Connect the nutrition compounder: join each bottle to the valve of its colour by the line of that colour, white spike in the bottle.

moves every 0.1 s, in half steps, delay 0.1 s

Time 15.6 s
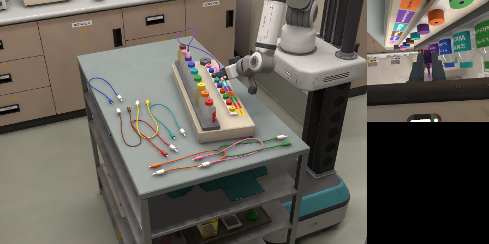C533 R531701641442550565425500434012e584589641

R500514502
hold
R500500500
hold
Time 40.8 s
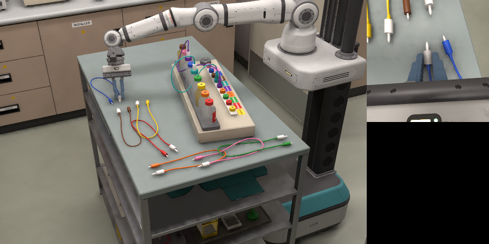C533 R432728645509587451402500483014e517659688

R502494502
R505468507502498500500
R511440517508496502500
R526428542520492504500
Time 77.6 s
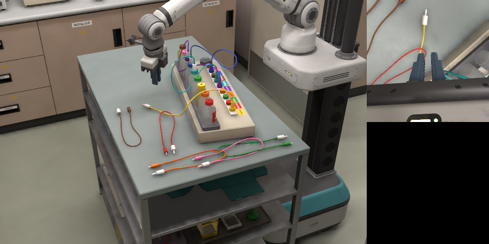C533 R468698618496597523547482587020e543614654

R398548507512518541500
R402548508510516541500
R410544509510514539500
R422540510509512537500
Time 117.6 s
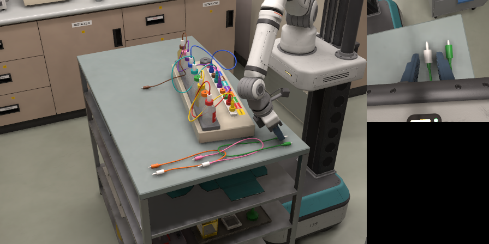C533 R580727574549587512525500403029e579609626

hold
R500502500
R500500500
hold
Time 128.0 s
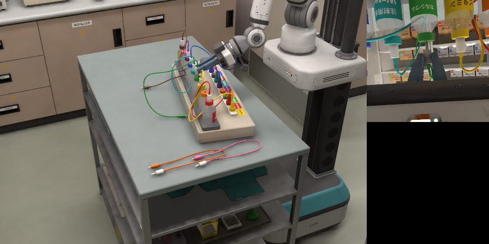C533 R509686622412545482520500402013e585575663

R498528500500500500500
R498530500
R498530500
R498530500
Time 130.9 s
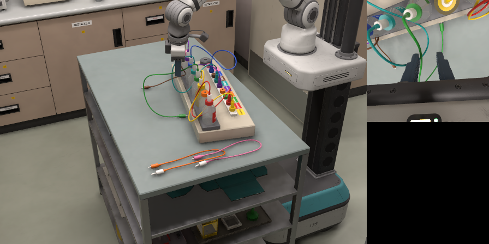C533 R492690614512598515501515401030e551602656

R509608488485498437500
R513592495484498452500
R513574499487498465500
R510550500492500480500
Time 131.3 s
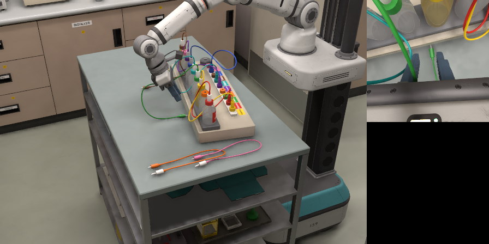C533 R493712611552585506506503400030e535629654

R506532501
R502514500498500498500
hold
hold
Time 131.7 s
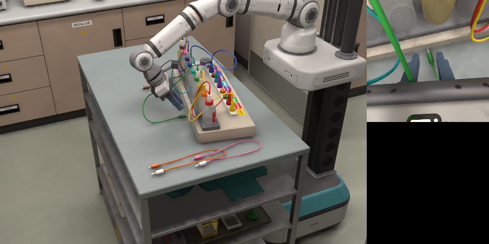C533 R494718612557582504507500400030e534633654

hold
hold
hold
hold
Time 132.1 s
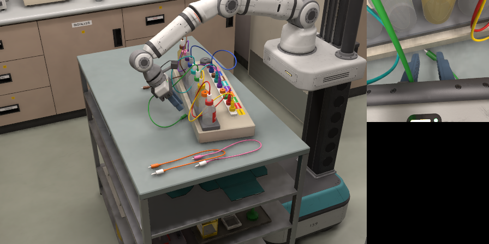C533 R494718612557582504507500400030e534633654

hold
hold
hold
hold
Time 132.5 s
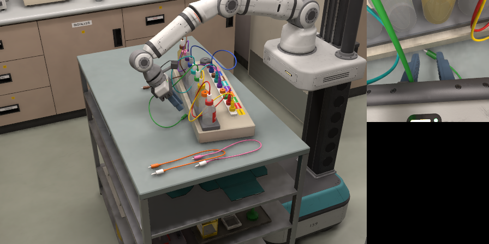C533 R494718612557582504507500400030e534633654

hold
hold
R484458497
R469414493
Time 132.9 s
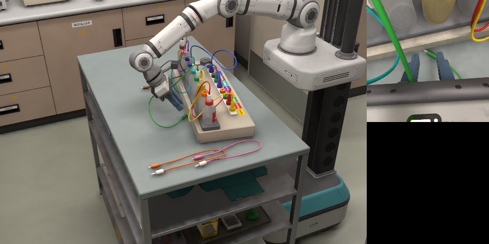C533 R493715611557582504507500400030e534633654

R463392492
R466390489
R473398484
R488440489
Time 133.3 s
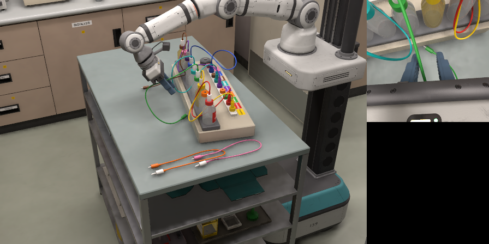C533 R486694609557582504507500400029e532640654

R498480498500500500500
R502498500
hold
hold
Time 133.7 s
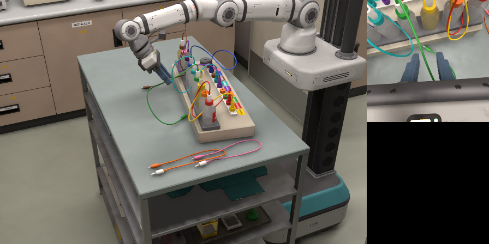C533 R485689608557582504507500400029e532641653

hold
hold
hold
hold
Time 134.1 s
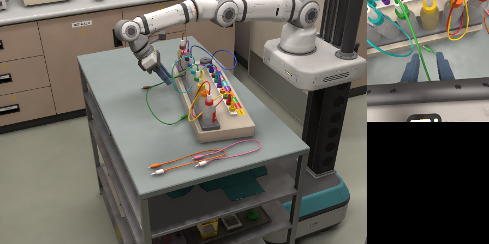C533 R485689608557582504507500400029e532641653

hold
R505490497499496514500
R509482494498492526500
R515472495497488532500
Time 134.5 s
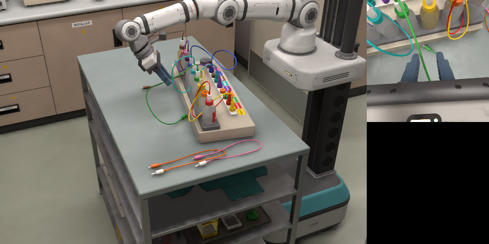C533 R485688607551586504509500400029e536627654

R513482486496484530494
R516494465495476525500
R523516450497470514500
R525554458503470495500
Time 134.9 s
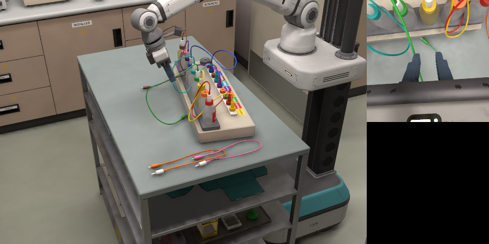C533 R490687601532594508527499404023e545615651

R523590480509476477506
R517604508510482471500
R515600528509488475514
R511586543508494481500
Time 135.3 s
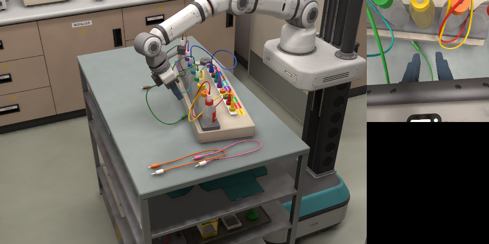C533 R494705600544588519540500408034e539635645

R508568547505498487500
R508538539
R509514526
R506502511
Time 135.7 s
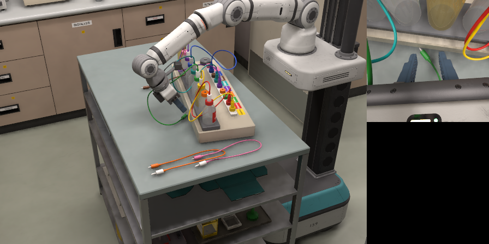C533 R496717609551583522541499409037e537636647

R502500502502500500500
hold
hold
hold
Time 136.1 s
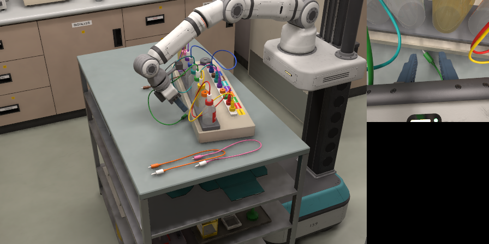C533 R496717609551583523541500409037e537636647

hold
hold
R500524500
R500546500
R500550500
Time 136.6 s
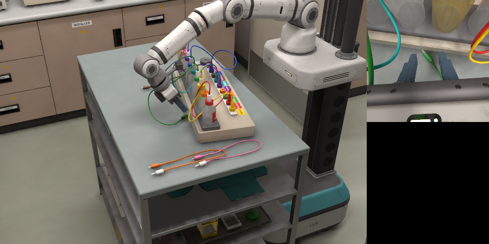C533 R496721610551583523541500409037e537639647

R500538500
R499524506
R496514509
R496504511
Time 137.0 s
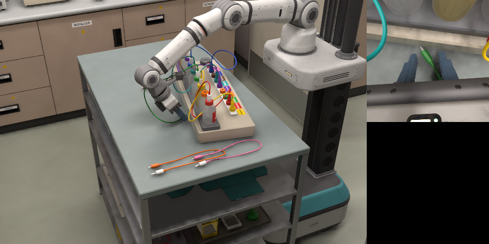C533 R496728610551583523541500409038e536642647

R496502511500500500462
hold
hold
hold
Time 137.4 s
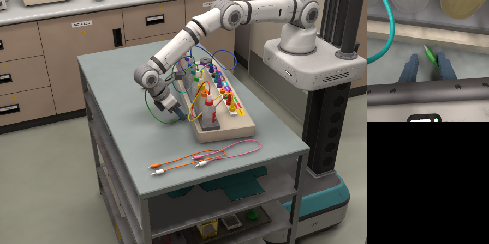C533 R495728612551583523541500409021e535642647

hold
hold
hold
hold
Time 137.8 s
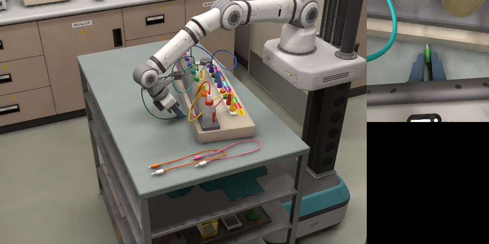C533 R494728612550583523541500409012e535642647

hold
hold
hold
hold
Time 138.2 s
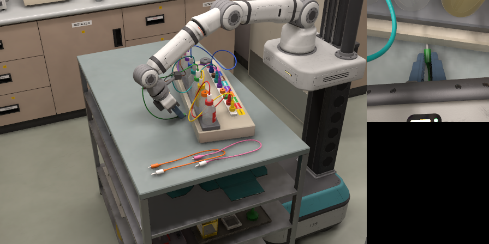C533 R494728612550583523541500409012e535642647

hold
hold
hold
hold
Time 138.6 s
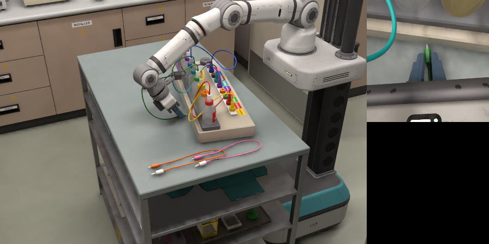C533 R494728612550583523541500409012e535642647

hold
hold
R504498501
R496474499500500500500
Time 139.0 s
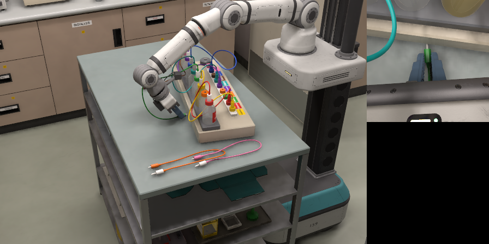C533 R494728612550583523541500409012e535642647

R485442495501502506500
R476412489507508526500
R475396482515514544500
R491384486521516556500
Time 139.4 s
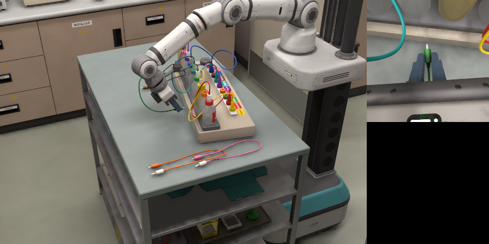C533 R490711609536590525535512407012e540629647

R507382495522516558500
R523384505520516558500
R537388510519516555500
R552396515513514554500
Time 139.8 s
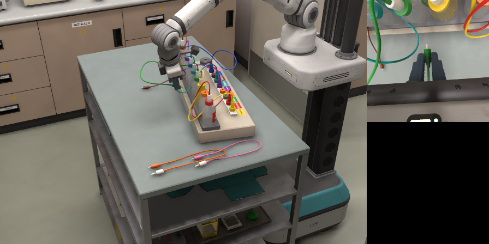C533 R494686610499593537512537408012e558600648

R565406520509512553500
R582430526503510552500
R594458528497508551500
R597488533492504549500
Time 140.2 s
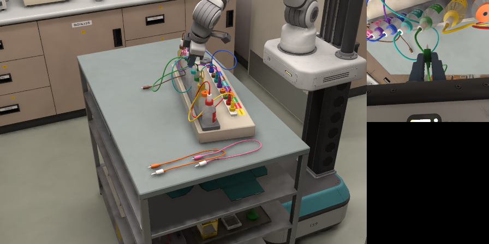C533 R511671615466585540490539409012e582579658

R594514537488502548500
R581538532486500546500
R565554522485498542500
R547568510484494537500
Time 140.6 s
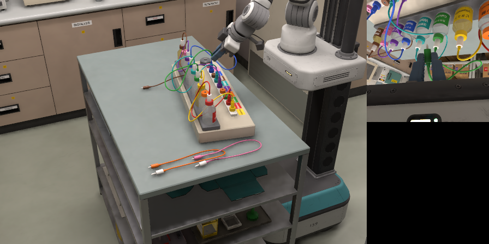C533 R527676621440573533480526406012e596571664

R532574503482492535500
R524576495483492531500
R516572491484490525500
R511564488486490519500
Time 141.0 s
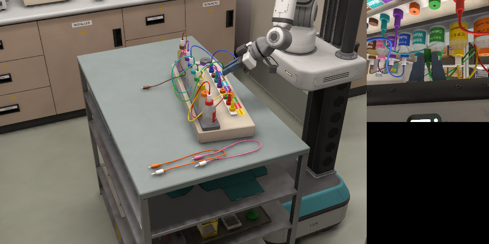C533 R535693621420557519483508402012e597577652

R509554488487494514500
R504542491492496507500
R500530498
R500514502
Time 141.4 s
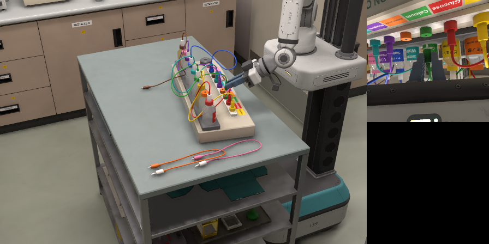C533 R536703620416553513486501401012e595584643

hold
hold
hold
R500502502
R500506502500500502500
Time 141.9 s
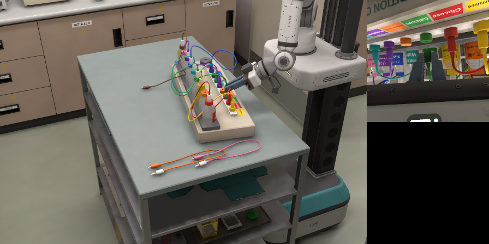C533 R536704620416553513486501401012e595584642

R500510500
R500512500
R500516500
R500518500
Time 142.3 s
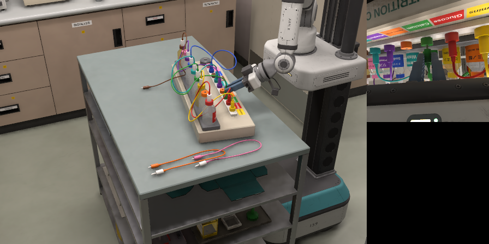C533 R536706620416552512486501401012e594586640

R500522500
R500526500
R500522500
hold
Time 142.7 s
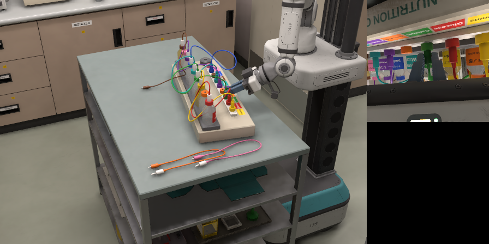C533 R536708620414550513486500401012e594589637

R500518500501500494500
hold
R500516500
R500508500499500496500
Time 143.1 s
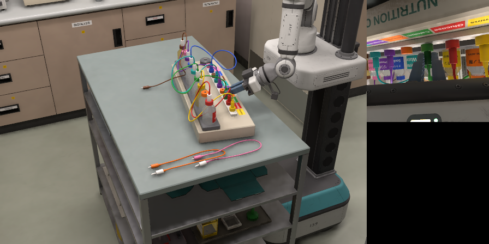C533 R536708620414550513486501401012e594589637

R502502500498500500510
R502500500
hold
hold
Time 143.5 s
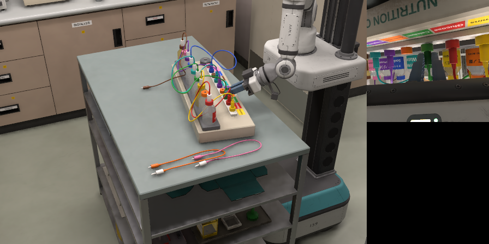C533 R536708620414550513485500401021e594589637

R504498499
R528484496
R552466487502498500500
R560452458517484497500
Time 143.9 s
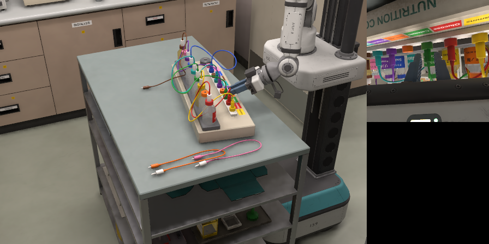C533 R542704619414550512486501401022e599586639

R550446427536470495508
R522452407548460494500
R492464396557454494500
R470480393560450495500
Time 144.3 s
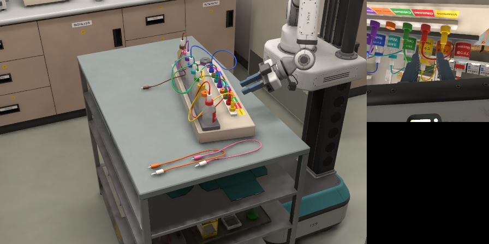C533 R547694600414551505515534407030e605583641

R459492395560450495500
R450504401562450495500
R444514406562450495500
R441520414562450495500
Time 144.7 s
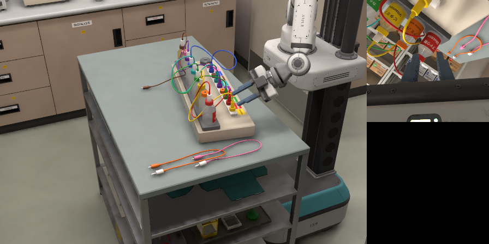C533 R537695578416554497546568443030e600589635

R439522420560450496500
R438522427560450496500
R437524433558450496500
R437524442556450496500
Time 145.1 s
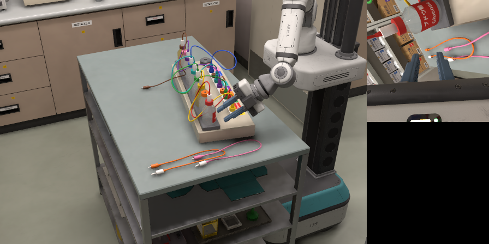C533 R524700561420560492560580498030e591599628

R436522447554448495500
R439520450552448497500
R440518454549450498500
R439518458547450498500
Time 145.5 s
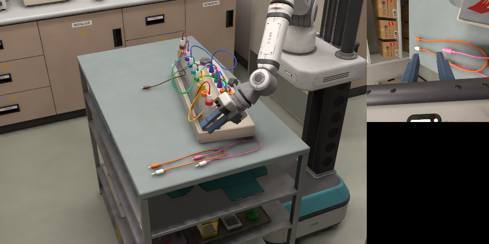C533 R511704550426566488553569550030e583608625

R441518461545448499500
R442516463543448501500
R446516466543450501500
R448516466540450502500
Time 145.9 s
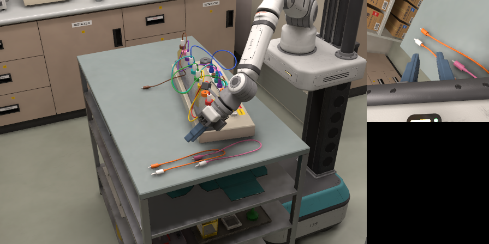C533 R497708540433572483523542588030e575619622

R447516470538448504500
R449516473536448504500
R450514475534448505500
R454516476531450507500
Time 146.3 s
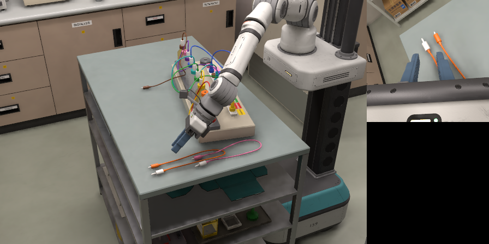C533 R486712534438575477485517597030e567630621

R457516481527454506500
R465516484523460505500
R471514490517466506500
R485516493511478504500
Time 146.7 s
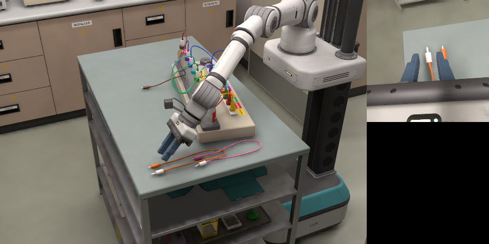C533 R478716531442577472458501591030e562642621

R493516496505490503500
hold
hold
hold
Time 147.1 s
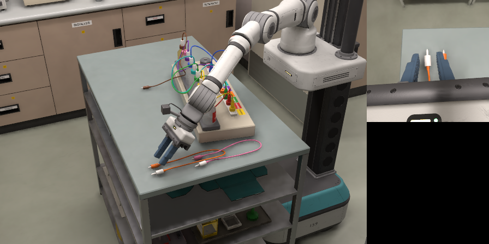C533 R478717530442577472456500590030e561645621

R502500500
R502504500
R502524498500502500500
R505546497
